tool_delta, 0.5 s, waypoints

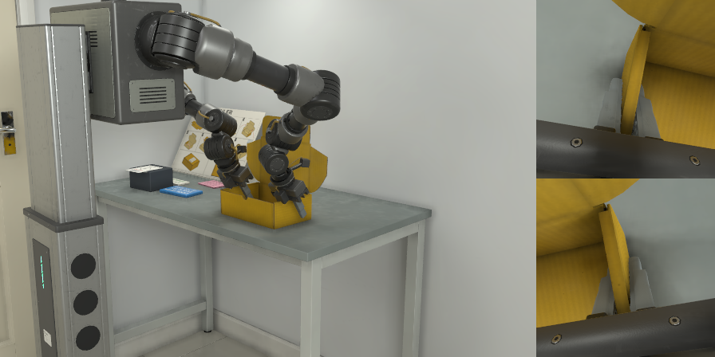R 95 495 1829, 39 84 37, 69 0 -72, 9. L -68 486 1994, 40 84 38, 69 0 -72, 10. Base. Camera 525, 0 21 98, 100 0 0

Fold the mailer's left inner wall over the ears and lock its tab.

R498500507501501500498 L490500519500500500497
